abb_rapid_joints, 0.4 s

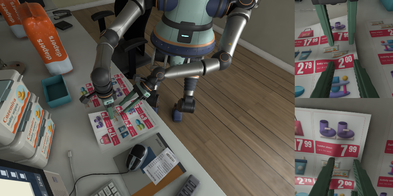R joints 60 28 -46 58 -128 97 69, 564 -289 24, 0 0 -100, -78 -63 0, 35. L joints 60 -9 -88 63 -150 35 40, 517 -236 24, 51 -62 -60, -77 -63 0, 35. Torso joints 274. Camera 944 -69 645, -63 -8 -77, -18 98 4
T_ROB_R: MoveAbsJ [59.7,28.0,-46.2,58.3,-127.7,97.3,68.6], vmax, fine, tool0;
T_ROB_R: g_MoveTo 34.7;
T_ROB_L: MoveAbsJ [60.2,-8.5,-87.9,62.6,-150.4,35.2,39.9], vmax, fine, tool0;
T_ROB_L: g_MoveTo 35.3;
Set_torso [274.3];

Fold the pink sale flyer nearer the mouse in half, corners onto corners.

T_ROB_R: MoveAbsJ [59.0,27.6,-46.5,57.0,-128.0,95.7,68.0], vmax, fine, tool0;
T_ROB_L: MoveAbsJ [59.1,-9.2,-88.2,60.5,-151.1,33.5,39.6], vmax, fine, tool0;
